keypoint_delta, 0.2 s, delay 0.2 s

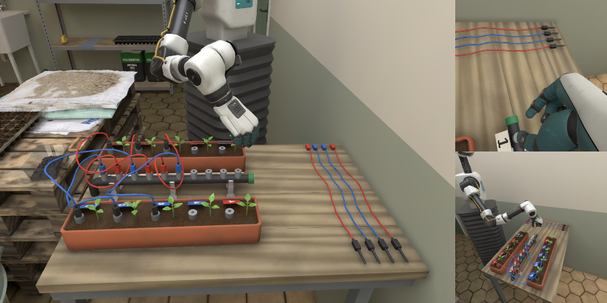R 47 411 706, 3 94 34, 80 18 -57, 9, tips 15 30 124, 15 64 126, 6 43 74, -10 40 66, -21 39 59. Base. Camera 586, 1 53 85, 100 -1 0

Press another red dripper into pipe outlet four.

R573516550503492516501489530t500499499i500500500m500500500r500500500l499500500 B500500500
